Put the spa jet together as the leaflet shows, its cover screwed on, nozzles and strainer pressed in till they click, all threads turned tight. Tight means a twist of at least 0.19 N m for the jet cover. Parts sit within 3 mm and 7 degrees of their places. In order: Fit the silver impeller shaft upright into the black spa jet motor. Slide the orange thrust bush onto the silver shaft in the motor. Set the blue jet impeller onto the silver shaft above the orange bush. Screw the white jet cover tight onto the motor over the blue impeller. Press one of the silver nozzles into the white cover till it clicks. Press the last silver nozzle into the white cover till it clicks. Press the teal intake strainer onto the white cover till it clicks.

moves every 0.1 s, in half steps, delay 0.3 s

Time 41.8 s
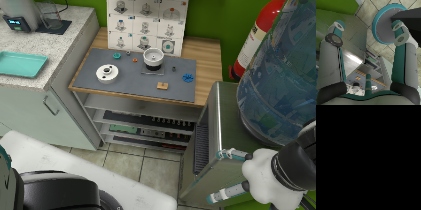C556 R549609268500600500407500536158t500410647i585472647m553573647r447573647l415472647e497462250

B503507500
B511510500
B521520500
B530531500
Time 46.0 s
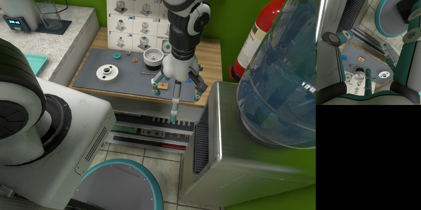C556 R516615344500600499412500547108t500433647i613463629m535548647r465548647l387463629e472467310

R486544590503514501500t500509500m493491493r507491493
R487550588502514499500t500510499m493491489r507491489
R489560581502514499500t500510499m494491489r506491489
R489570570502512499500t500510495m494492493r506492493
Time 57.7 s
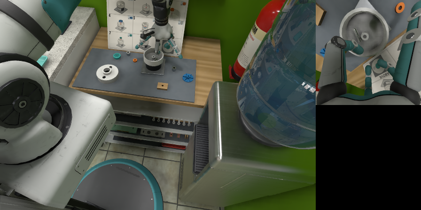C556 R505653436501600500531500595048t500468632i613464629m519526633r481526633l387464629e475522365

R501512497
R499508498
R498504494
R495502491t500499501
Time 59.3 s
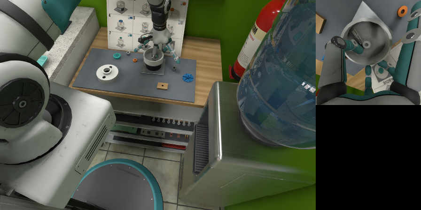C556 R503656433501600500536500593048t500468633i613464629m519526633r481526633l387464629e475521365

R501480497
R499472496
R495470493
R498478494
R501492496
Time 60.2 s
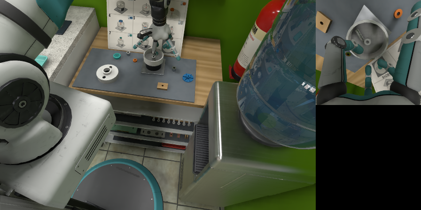C556 R503650432501600500536500593048t500468633i613464629m519526633r481526633l387464629e474516364

R481490464502492499500
R475492454500490500500t500503500m497496500r503496500
R474494448500488500500m497496500r503496500
R476496451500488500500t500503500
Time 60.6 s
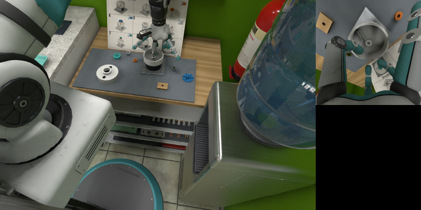C556 R501649429501600500533500594043t500471632i613464629m517524633r483524633l387464629e473512362

R482498462500492500500t500502499m500500499r500499499
R489500474500494500500t500504498i498501502m499498498r501498498l503501502
R495502485t500502500i500500499m499499500r501499500l500499500
Rt500500501i500499500r501500500l499500500
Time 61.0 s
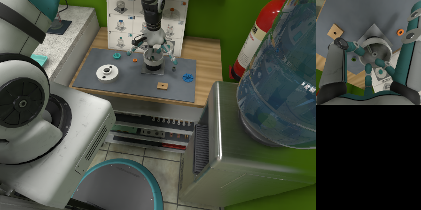C556 R496648420501600501525499597035t500473633i613464629m514520633r486520633l387464629e471506360

Rt500501499i498500502m498498499r502498499l502501502
Rt500499500i501500499m500501500r500500501l500501500
Rt500502500i500501500m499499500r501499500l500500499
Rt500500501i501500499m501501501r499501501l496498496
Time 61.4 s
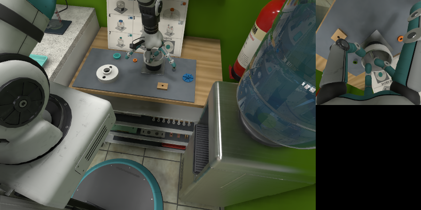C556 R494649416501600501523499597031t500476632i613463629m514519632r486519632l387463629e471504359

R499500496m500499500r500499499
R499506496t500500501i504498496m501500501r499500501
R499512498l496499496
R501520497i503499497
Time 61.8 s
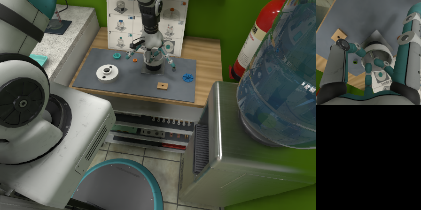C556 R494649416501600500523499597030t500477632i610465632m513518632r487518632l391464632e471504359

R501524497
R501524497
R501522497
R501520497
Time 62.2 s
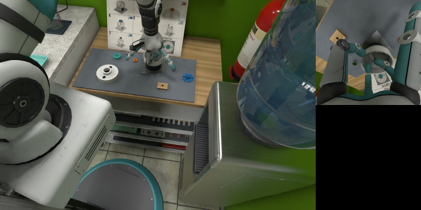C556 R494652416501600500523500597030t500477633i612464630m514518633r486518633l389464631e471507360

R499516498
R499512498
R501506497
R501504497
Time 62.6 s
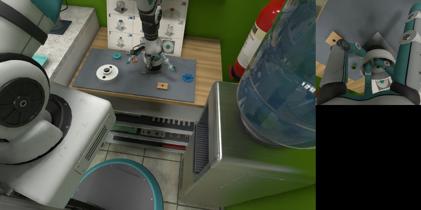C556 R494657416501600500523499597030t500477633i611464631m514518633r486518633l389464631e472511362

hold
Rr500501500
hold
hold
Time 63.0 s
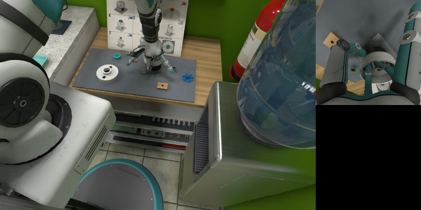C556 R494659416501600500523499597030t500477633i611464631m514518633r486518633l389464631e472512362

Rt500504500m497497500r503497500l498499498
R501500497t500505500m497496500r503496500
Rt500505500m497496500r503496500
Rt500505500m497496500r503496500
Rt500501499i501500499m499500499r501499499
Rt500501498i499500500m499499498r501499498l501500500
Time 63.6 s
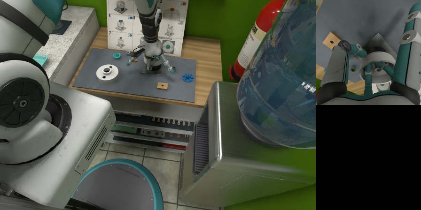C556 R494659416501600501523499597023t500481633i611464631m512515633r488516633l389464631e472512362

Rt500502498i496501504m498499498r502498498l505502504
Rt500502498i494502505l507502506
Rt500502499i494502504m498498499r502498499l505502504
Ri495502504l503501502
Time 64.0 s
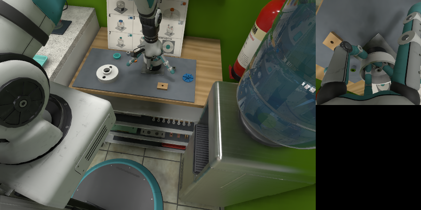C556 R494659416501600500523499597018t500484631i609465633m510513631r490514632l390464632e472512362

Rt500501500i494502504l502501502
Rt500501500i494502504m498499499r502499499l501500500
hold
Rt500501500i496501503r502499499l501500500
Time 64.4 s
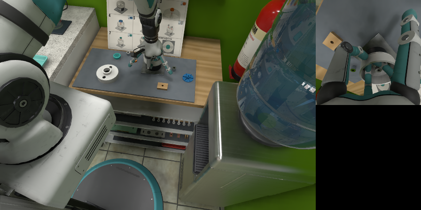C556 R494659416501600500523499597014t500486630i602467638m510512631r490512631l400467640e472512362

Ri496501502m497499499l505502503
Ri498501501r502498499l506502504
Ri501500499l506502503
Ri499501500r503499499
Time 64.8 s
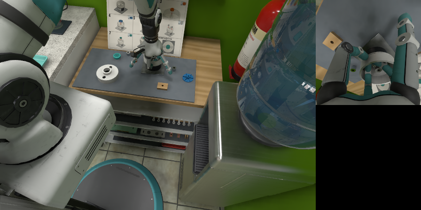C556 R494659416501600500523499597013t500487630i597468642m510511631r490512631l401468640e472512362

Ri498501501r503499499l502501501
Rt500501499i497501502l503501501
Ri496501502
Rt500501500i498500501
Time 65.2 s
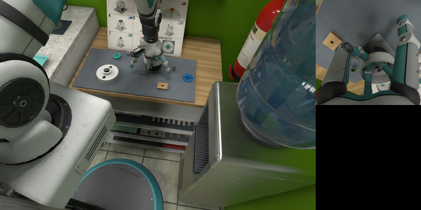C556 R494659416501600500523499597012t500487630i594470643m510511631r490511631l408470644e472512362

Ri499500500m497499499
Ri499500500
hold
Ri498501501
R499496498
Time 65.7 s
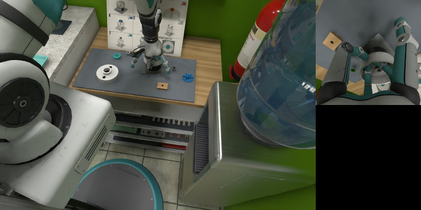C556 R494659416501600500523499597012t500487630i591470645m510511631r490511631l411471645e472512362

R499492498
R501488497
R501484497t500501499
R501482497
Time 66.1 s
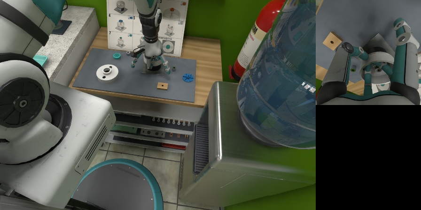C556 R494659416501600500523499597012t500487631i589471645m510510631r490511631l411471645e472512362

R501480497
R501478497
R499476498
R499474498
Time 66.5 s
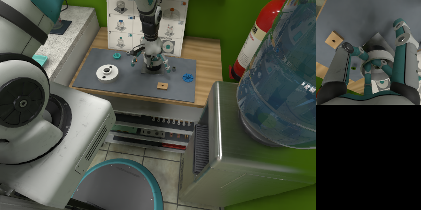C556 R494656416501600501523499597012t500487630i589471646m510510631r490511631l411471645e472509361

R501478497
R501482497
R501488497
hold
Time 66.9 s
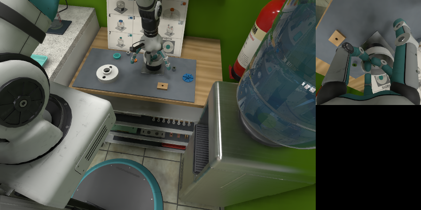C556 R494652416501600501523499597011t500488630i589471646m510510631r490511631l411471645e471506360

R501496497
hold
hold
R499496498
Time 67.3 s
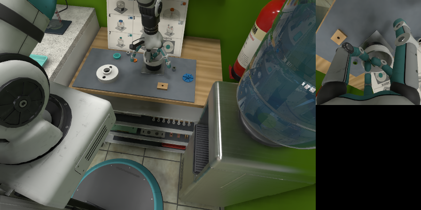C556 R494649416501600501523499597011t500488630i589471646m510510631r490511631l411471645e471505359

R499488496
R499482492
R498484482
R494494472
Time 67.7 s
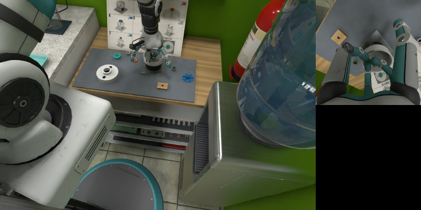C556 R494649416501600500523499597011t500488630i589471646m510510631r490511631l411471645e471504359

R491506465499500503500
R489516459
R488526455
R488532455
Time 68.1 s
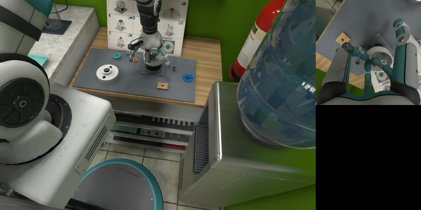C556 R492647411500600500523500597011t500488630i589471646m510510631r490511631l411471645e470500357

R489536457
R489538459
R489536464
R491534469
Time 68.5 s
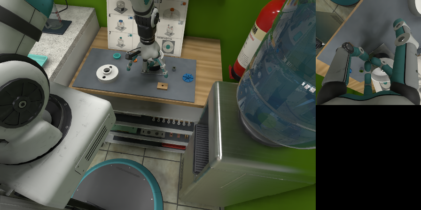C556 R490653402500600500523500597011t500488630i589471646m510510631r490511631l411471645e471501357

R492534473
R496532478
R496528482
R498526488
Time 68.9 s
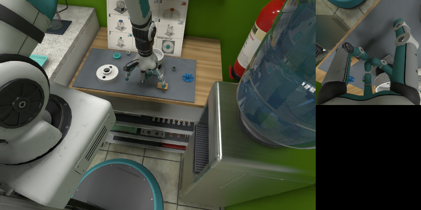C556 R488662395500600500523500597011t500488630i589471646m510510631r490511631l411471645e472504358

R499524492
R501520497
R499516498
R499512498
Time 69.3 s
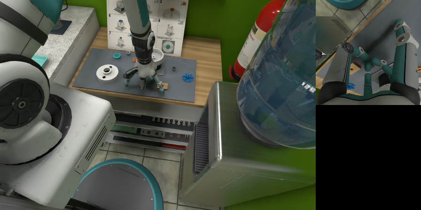C556 R487668392500600500523500597011t500488630i589471646m510510631r490511631l411471645e474509360

R501512497
R501514497
R499514496
R499516496
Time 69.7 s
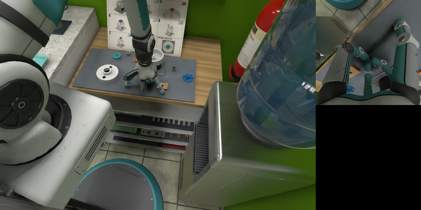C556 R487671392500600500523500597011t500488630i590470645m510510631r490511631l410470644e474512362

hold
hold
Ri499502500m498500499
Rt500496501i505500498m500503500r500502500l495500498
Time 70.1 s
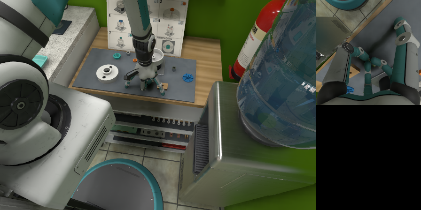C556 R487671393499600499523502597011t500488630i590469645m510510631r490511631l410469644e474513362

Rt500489502i510498495m504509501r496508501l484497491
Rt500485502i515497491m507512501r493512501l483496491
Rt500488502m507511501l482496488
Ri514497491m504506501l493498494
Ri512497491l494498494
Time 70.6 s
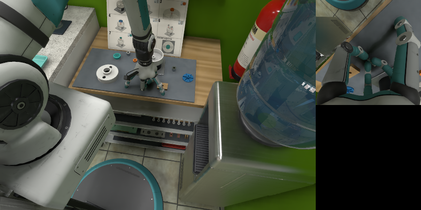C556 R487671393499600499523502597018t500483631i591469644m511513632r489513632l406468642e474513362

Ri511497491l495498495
Ri509497492l496499497
R501498497i503499498
Ri499500501
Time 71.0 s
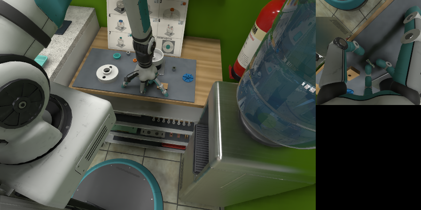C556 R487673392499600499523501597041t500472633i608465633m517523633r483523632l391464632e475514362

Rl501500501
hold
Ri499500501
hold
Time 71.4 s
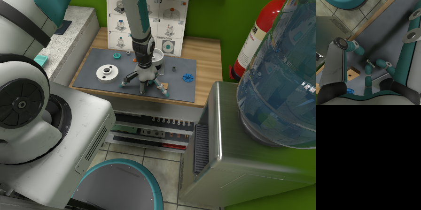C556 R487673392500600500523500597041t500471633i614463628m517523633r483523632l386463629e474514362

R499496498
R499492498
R501486497
R501478497
R501472497
R501466497
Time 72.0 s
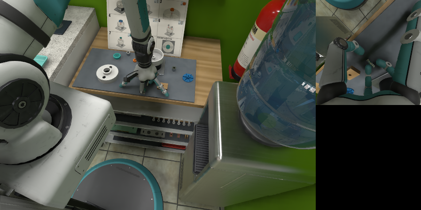C556 R487672392500600500523500597041t500471633i613463629m517523633r483523632l387463629e474513362

R501466497
R499472498
R499480498
R502486499
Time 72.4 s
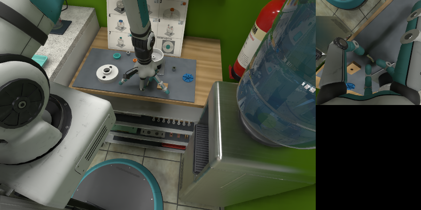C556 R487667392500600500523500597041t500471633i613463629m517523633r483523632l387463629e473508360

R501492497
hold
hold
hold
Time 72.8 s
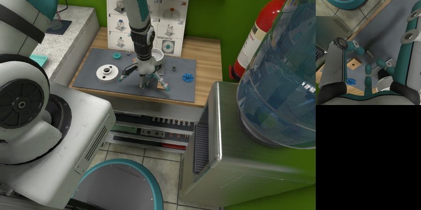C556 R487662392500600500523500597041t500471633i613463629m517523633r483523632l387463629e473504358

R500498500500496500500t500504500m498497500r502497500
R500496500500490500500t500506500m497496500r503496500
R502492499500484500500m497496500
R502490499500478500500t500505500m497496500r503496500
R503488503500472500500t500501500m499498500r502498500
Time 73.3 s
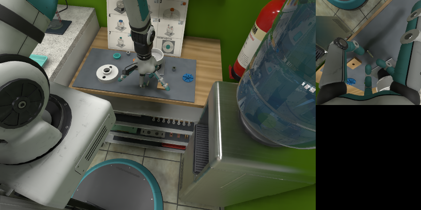C556 R487662392500600500522500598040t500472633i613463629m516523633r483523632l387463629e473504358

R504486505500468500500t500502499i499500501m499498499r502498499l501501501
R504486505500464500500t500501500m499499500r501499500l500501500
R504486505500464500500t500500499m499499499
R505486507501464502500t500502499i499501501m498498499r501498499l502500502
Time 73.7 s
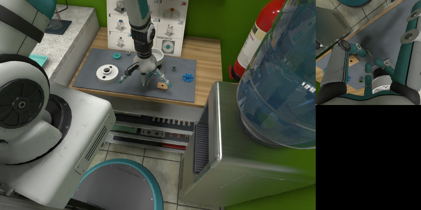C556 R487660393500600500505500600028t500478633i613463629m513518633r487518633l387463629e472503357

R505488507501464502500t500501500i500500499m500499500r500499500l500499500
R505490507502466499500t500502499i500501500m499499499r501499499l501500501
R505490507502466499500t500503498i495501504m498497498r502497498l503501502
R505492507500464500500t500500501i501499499m500500501r500500501l499500499
